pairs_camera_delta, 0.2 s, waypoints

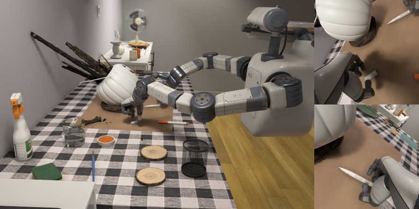R 13 -3 1471, -21 93 30, -30 -36 89, 14, tips 18 27 107, 17 68 108, 6 44 74, -10 40 66, -21 39 60. L -100 69 1246, -5 93 36, 58 33 -75, 14, tips 17 -26 106, 17 -67 107, 6 -44 74, -10 -40 66, -21 -39 60. Camera 507, 3 -94 -33

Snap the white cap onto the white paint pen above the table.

R: position x=-1 y=+13 z=+10 rotation rx=+0.0 ry=+0.0 rz=+0.1 grip=+1 thumb thumb_x=+0 thumb_y=+0 thumb_z=+0 index index_x=+0 index_y=+0 index_z=+0 middle middle_x=+0 middle_y=+1 middle_z=+0 ring ring_x=+0 ring_y=+0 ring_z=+1 little little_x=+0 little_y=+0 little_z=+0 | L: position x=-3 y=+13 z=+7 rotation rx=+0.1 ry=+0.0 rz=+0.1 grip=+1 thumb thumb_x=-1 thumb_y=+0 thumb_z=+0 index index_x=+0 index_y=+0 index_z=+0 middle middle_x=+1 middle_y=+0 middle_z=-1 ring ring_x=+0 ring_y=+0 ring_z=+0 little little_x=+0 little_y=+0 little_z=+0
